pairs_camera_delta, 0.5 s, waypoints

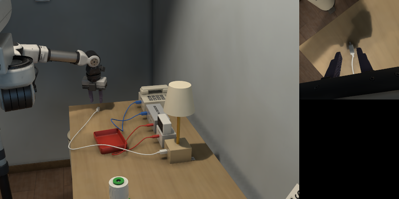R -262 2 1781, 2 85 53, 99 6 -12, 36. Base. Camera 1494, 0 -92 -38

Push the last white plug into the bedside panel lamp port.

position x=+16 y=+26 z=+7 rotation rx=+3.8 ry=-9.3 rz=+22.4 grip=-17 | base forward=+0 left=+0 turn_left=+0.0
